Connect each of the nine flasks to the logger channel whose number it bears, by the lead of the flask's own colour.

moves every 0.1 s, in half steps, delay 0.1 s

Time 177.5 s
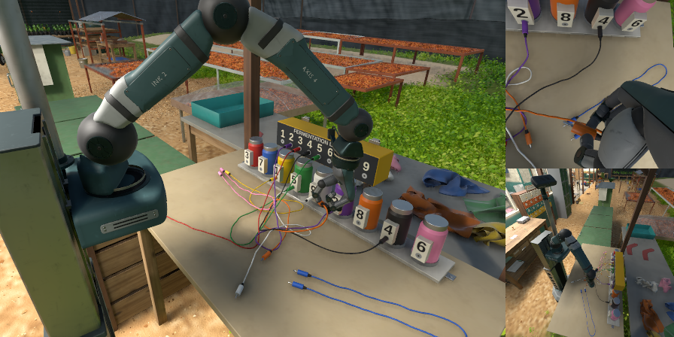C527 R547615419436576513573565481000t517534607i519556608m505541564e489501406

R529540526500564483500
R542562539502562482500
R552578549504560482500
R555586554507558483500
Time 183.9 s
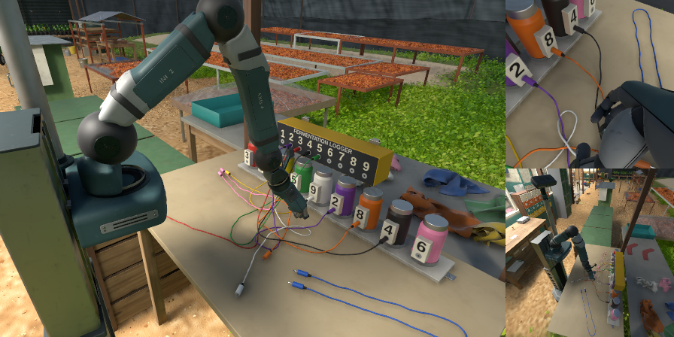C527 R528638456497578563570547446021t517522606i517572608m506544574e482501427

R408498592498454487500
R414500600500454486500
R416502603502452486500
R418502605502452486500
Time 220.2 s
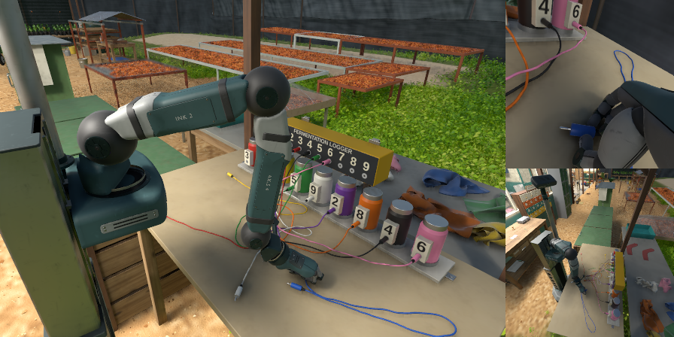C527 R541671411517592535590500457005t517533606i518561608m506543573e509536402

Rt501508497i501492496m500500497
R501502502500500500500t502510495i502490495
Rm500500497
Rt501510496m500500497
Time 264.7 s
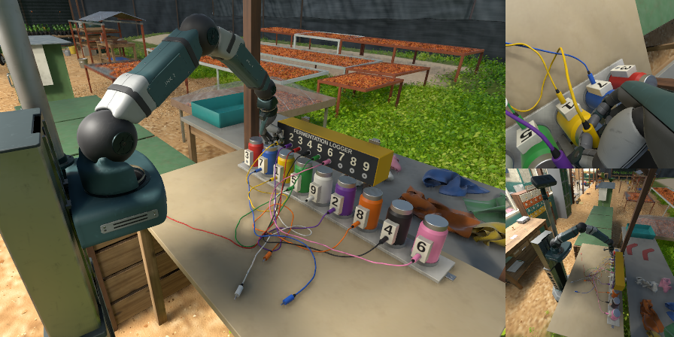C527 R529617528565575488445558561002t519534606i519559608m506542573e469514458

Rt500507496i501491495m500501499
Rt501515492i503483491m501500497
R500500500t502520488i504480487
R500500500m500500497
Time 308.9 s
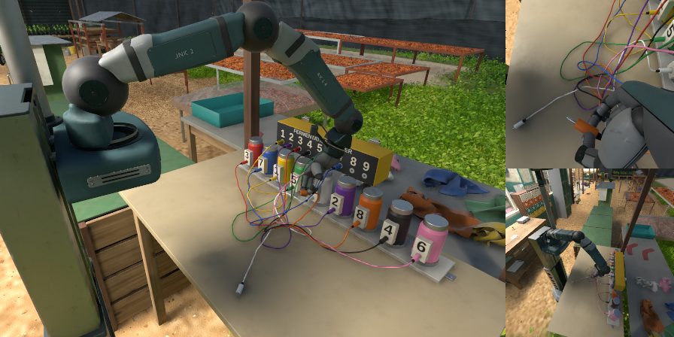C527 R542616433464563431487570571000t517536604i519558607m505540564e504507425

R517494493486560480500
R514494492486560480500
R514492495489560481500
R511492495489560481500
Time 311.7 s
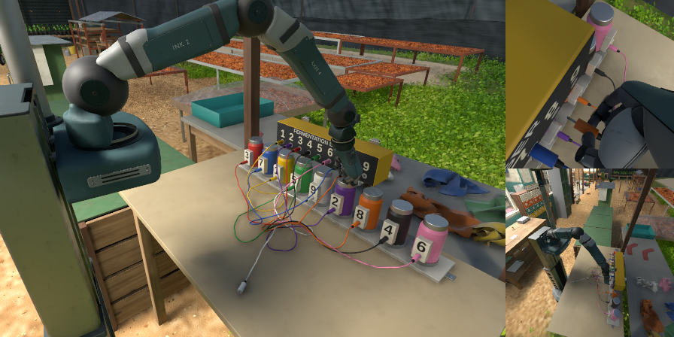C527 R573617464487580559550556435000t517536604i519558607m505540564e501501427

hold
R501498504500500497500
R503496508502500496500
R506498508
R509498509
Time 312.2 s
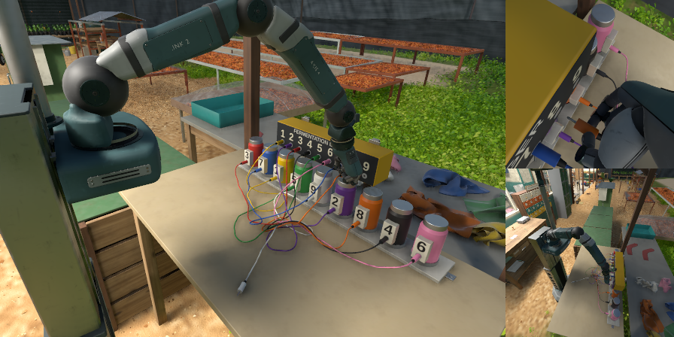C527 R573617465488580559551556435000t517536604i519558607m505540564e500501428

R510500507
R510500507
R507500507
R506500505
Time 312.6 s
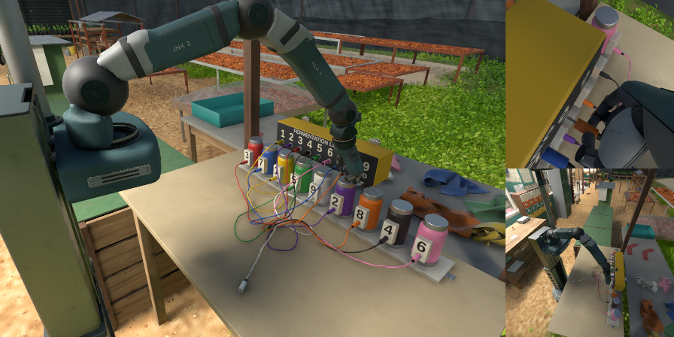C527 R575617467488580559551556435000t517536604i519558607m505540564e501503429

R506500505
R506500505
hold
hold
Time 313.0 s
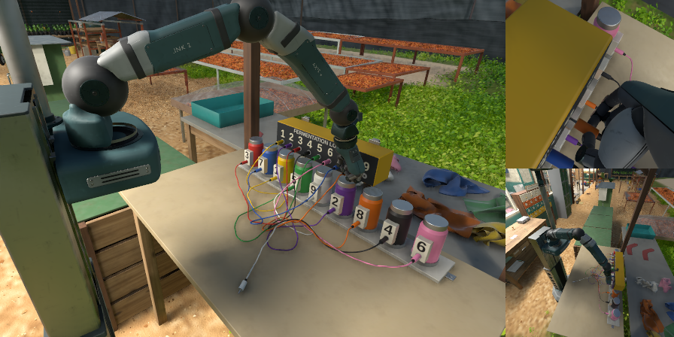C527 R576617468488580559551556435000t517536604i519558607m505540564e501504429

R498498497
R490498490
R486500488
R489500491
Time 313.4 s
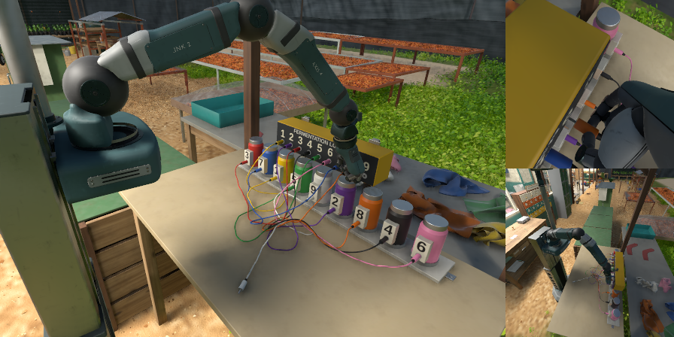C527 R575617467488580559551556435000t517536604i519558607m505540564e501501428

R494500495500500500500
hold
hold
R499502498
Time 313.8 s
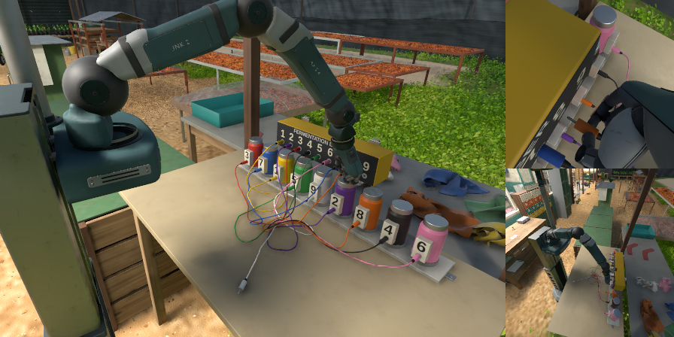C527 R574617466489580559551556435000t517536604i519558607m505540564e500501428

R500506500500500497500
R505506504
R509502509
R510500507
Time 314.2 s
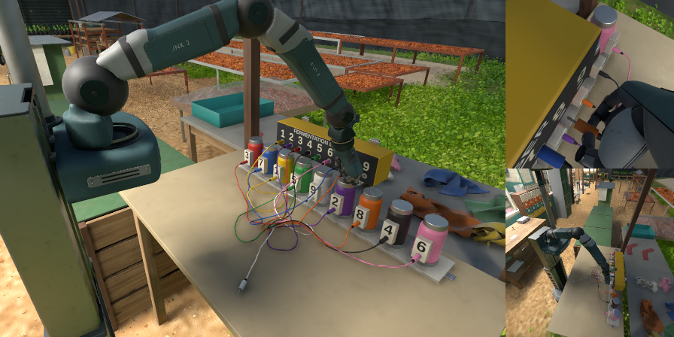C527 R574618466489579560552556435000t517536604i519558607m505540564e501501428

R509500506
R506500505
R507498507
R507498507500500500500
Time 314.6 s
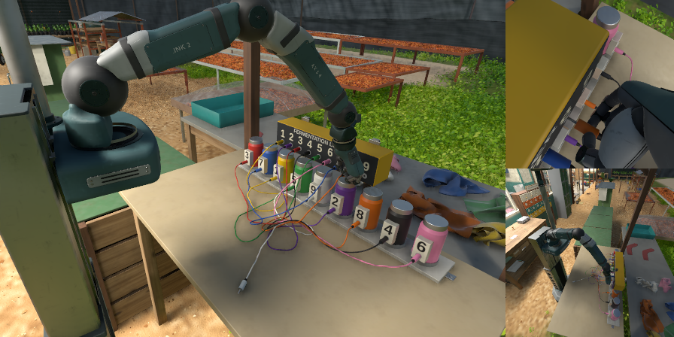C527 R575618467489579560552556435000t516536604i519558607m505540564e501503429

hold
hold
R500500500
R494498495
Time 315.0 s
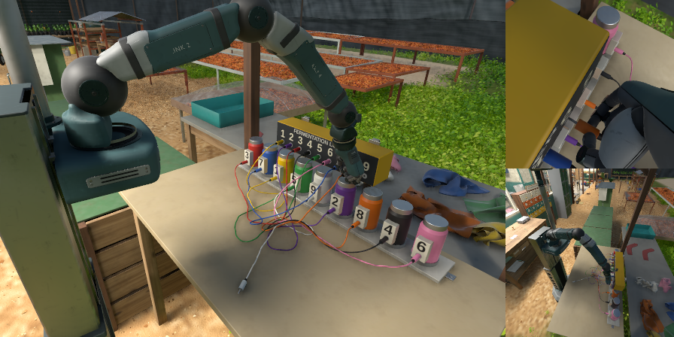C527 R575618467490579560552556435000t516536604i519558607m505540564e501503429

R491500491
R490500490
R493498493
hold
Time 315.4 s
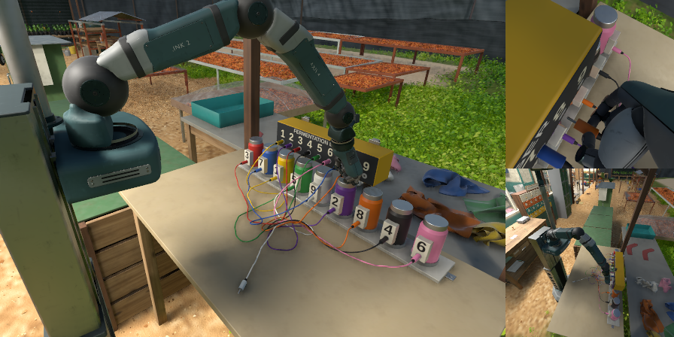C527 R574618466489579560552556435000t517536604i519558607m505540564e501501428

hold
hold
R500494500500502500500
R500490500
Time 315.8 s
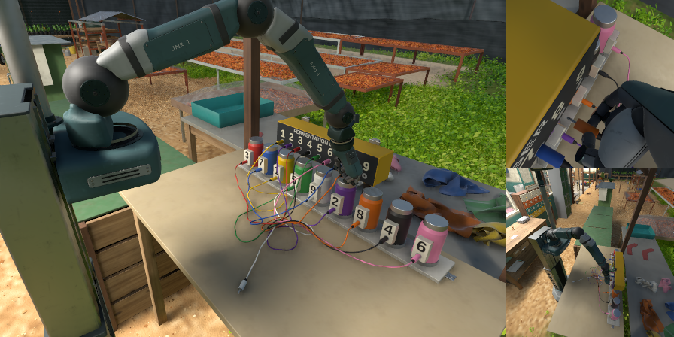C527 R574618466490579560552556435000t517536604i519558607m505540564e500501428

R506492505
R511498509
R511500509500500500500
R510500507
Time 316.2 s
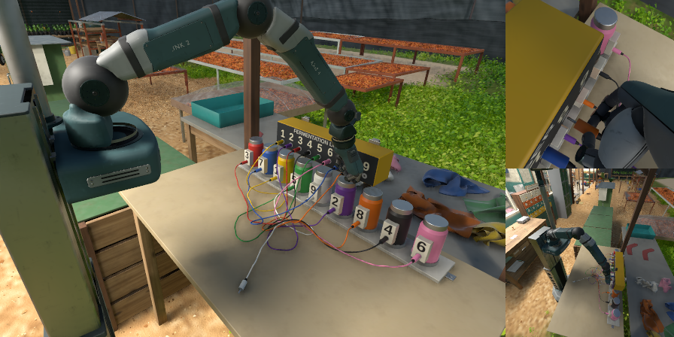C527 R575617467490579560551556435000t517536604i519558607m505540564e501502429

R506500505
R506498505
hold
hold
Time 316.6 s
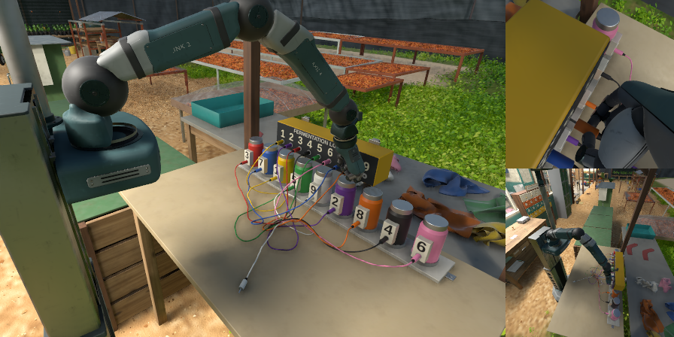C527 R576617468490579560551556435000t517536604i519558608m505540564e501503429

R506498505
R510498507
R513498511
R515498514500500500500
R514498512
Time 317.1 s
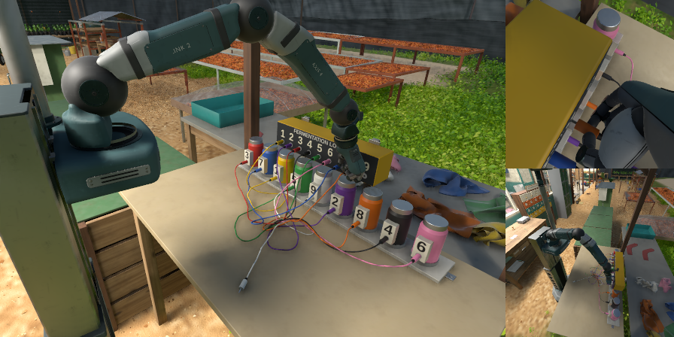C527 R577617468490579560551556435000t516536604i519558608m505540564e501504429

R515496514500500500500
R517496517
R519496516502500499500
hold
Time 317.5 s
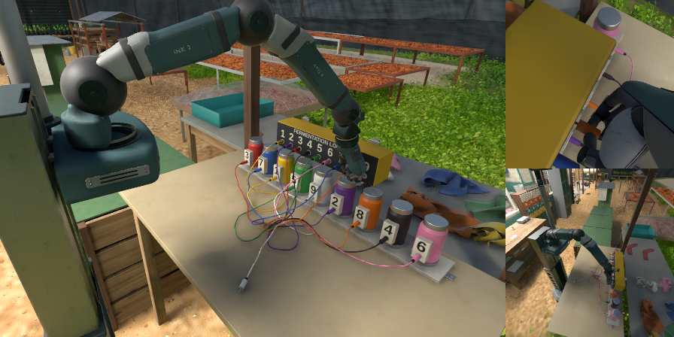C527 R578617469489579560549557434000t515537604i518558608m505540564e502505429

R515494514
hold
hold
R509496509500500500500t504513493i503484490
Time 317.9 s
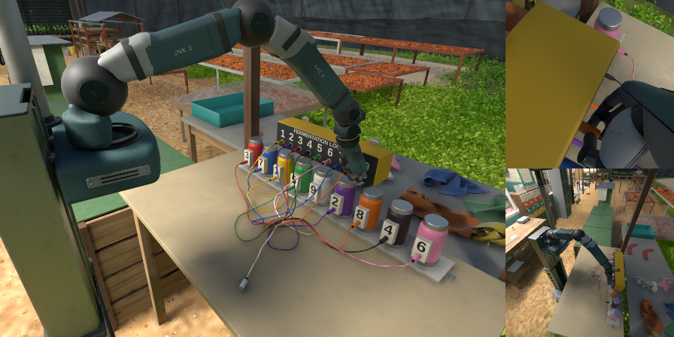C527 R578617469490579561549557434000t515537604i518558608m505540564e502506430

R506498505t501505498i501494497
R502498503t500499500i500501500
R500500500t500496502i499502500
R501496494t500494502i499503500
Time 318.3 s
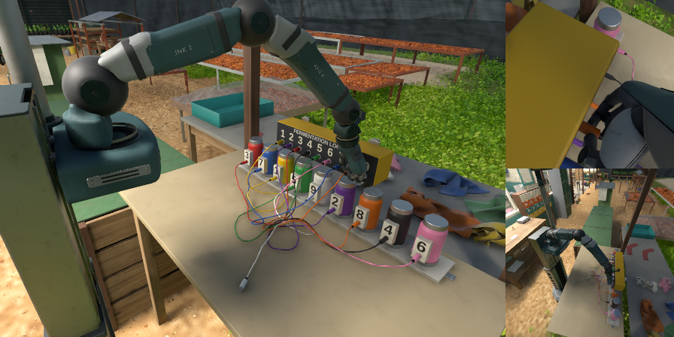C527 R578617470490579561549557434001t514535605i518561608m505540564e502505430

R500488490500500500500t500487501i498512499m500501505
R501480484500502500500t502489501i499514498m501502507
R501476474t502492501i499508499m501502507
R494476467497494502500t502497500i500501500m501502505
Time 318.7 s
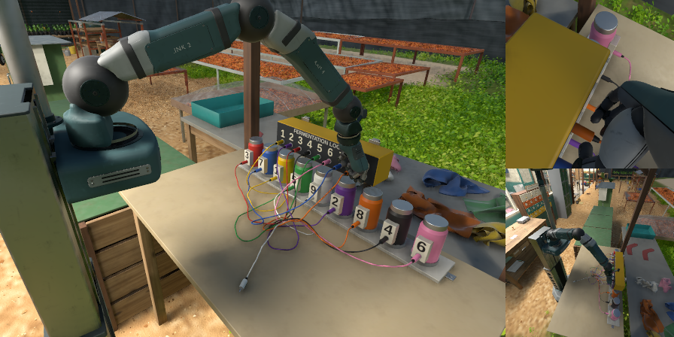C527 R579614467491579561549557433019t515523606i517573607m506542569e501503429

R483484466493484505500t501499500m500501503
R471494466492476506500m500501502
R462504468490468507500
R458510468489460508500
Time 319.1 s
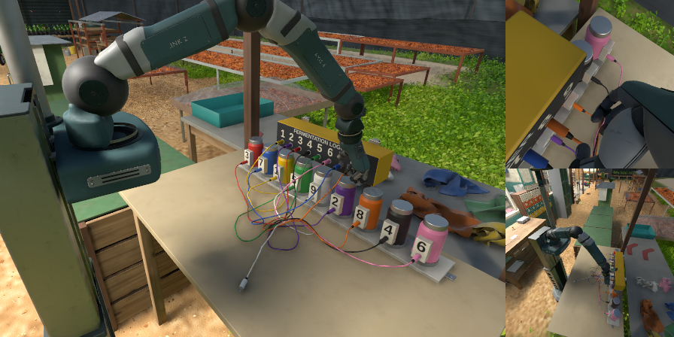C527 R572612458478582553557555439021t517522606i517572607m506543574e500497424

R454518466490456510500m500500501
R451520461489452513500
R447522459490448514500
R443524462490442514500
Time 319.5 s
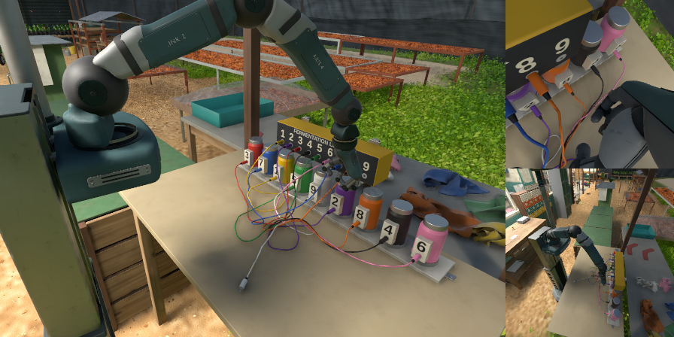C527 R562615451458583537570556455021t517522606i517572607m506543574e500496422

R443526462493438515500
R447526464494436516500
R452526468496436518500
R456526472498436518500
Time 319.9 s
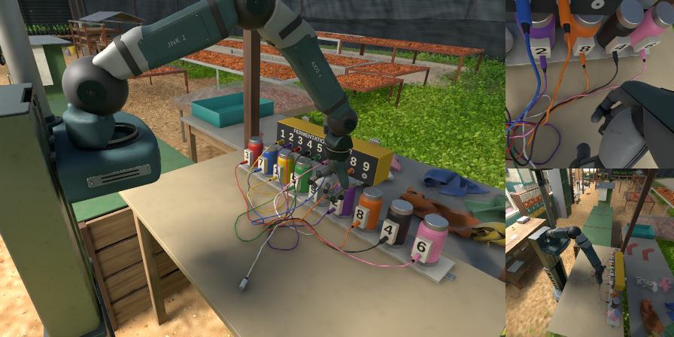C527 R550621441438578508577563488021t517522606i517572607m506543574e501497421

R461526476501436519500
R463526479503436518500
R464526481506436518500
R464526481507436520500
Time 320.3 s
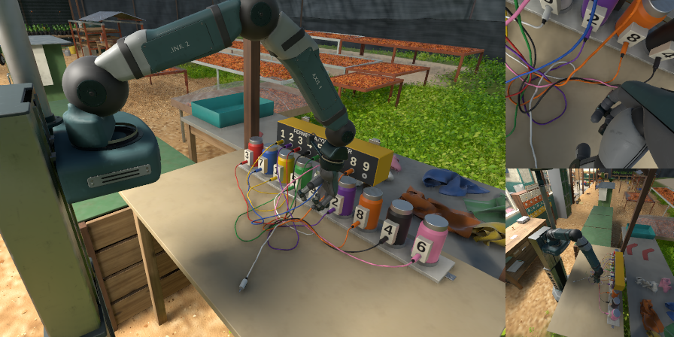C527 R541626435432569476565572524021t517522606i517572607m506543574e503502421

R466526480509438520500
R466526480509438520500
R464524481512438521500
R464524481515438521500
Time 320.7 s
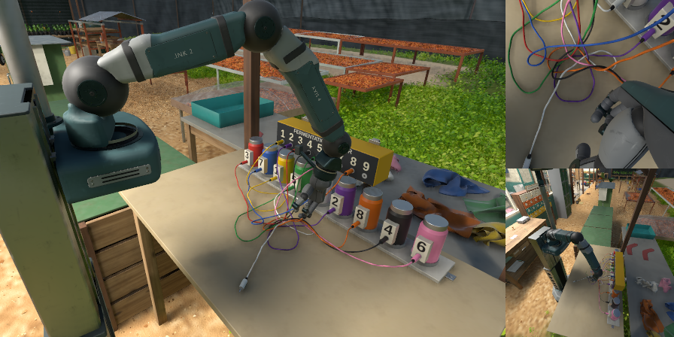C527 R532633429442561447529577557021t517522606i517572607m506543574e505509423

R464524481515438521500
R463526479516440523500
R463526479519440523500
R462526481522442524500
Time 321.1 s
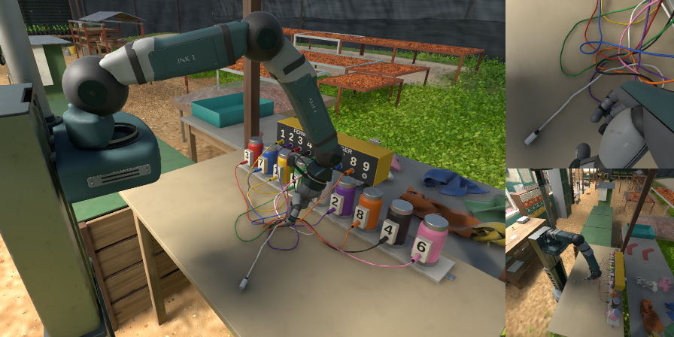C527 R525638424460561432486570570021t517522606i517572607m506543574e506514424

R463524482522442524500
R462526481525444524500
R463526479526444526500
R462524478527446528500
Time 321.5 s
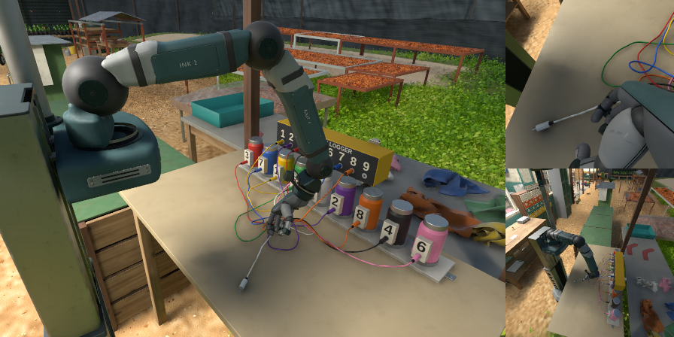C527 R518643420477567430449553568021t517522606i517572607m506543574e507517425

R461524479530448528500
R461526479531448527500
R461526479534452527500
R466526480533456526500
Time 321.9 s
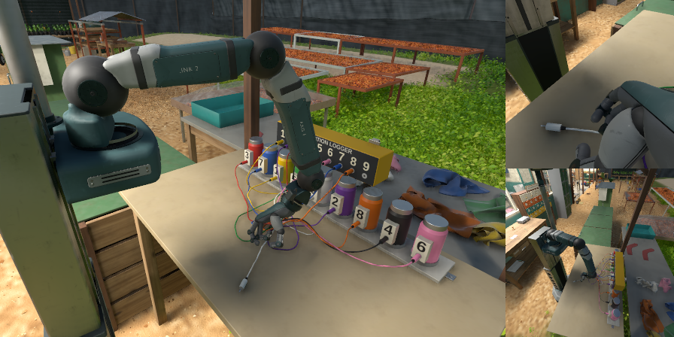C527 R509650415488581442414521547021t517522606i517572607m506543574e508523424

R469530480529464524500
R473536482524472520500
R480540485519480513500
R489538491
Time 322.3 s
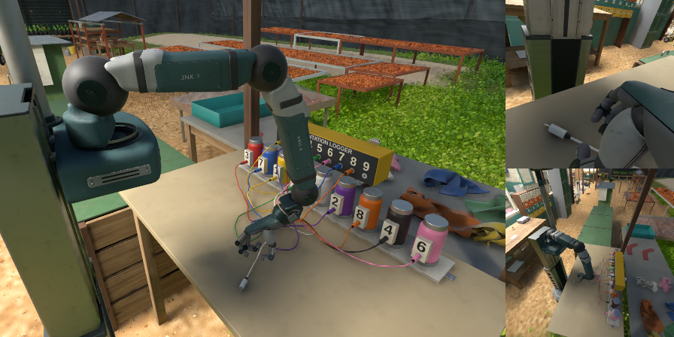C527 R503658412487589456404500528021t517522606i517572607m506543574e509530422

R497532495503498500500
R499518498500500500500
hold
hold
